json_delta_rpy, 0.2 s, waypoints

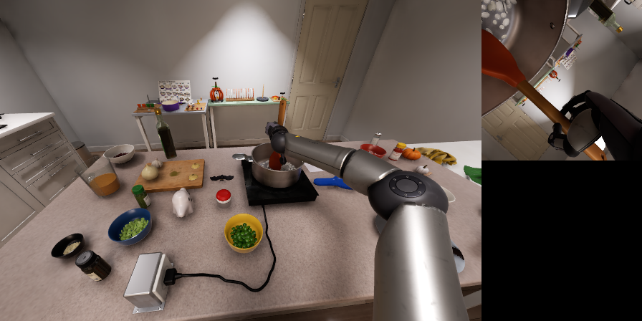R 746 -239 1180, 67 -72 -18, 73 68 0, 7, tips 13 25 90, 15 52 91, 5 38 53, -8 37 47. Base. Head -6 35. Camera 139 -10 1465, 81 -8 -58, -10 -99 0

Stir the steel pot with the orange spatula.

{"arm": {"position": {"x": -10.1, "y": 6.8, "z": -0.3}, "grip": 0.00, "thumb": {"thumb_x": 3.2, "thumb_y": 22.7, "thumb_z": -13.9}, "index": {"index_x": 4.6, "index_y": -23.2, "index_z": -16.4}, "middle": {"middle_x": 0.0, "middle_y": 0.1, "middle_z": 0.0}, "ring": {"ring_x": 0.0, "ring_y": 0.1, "ring_z": 0.0}}, "base": {"forward": -0.2, "left": -0.1, "turn_left": 0.0}}
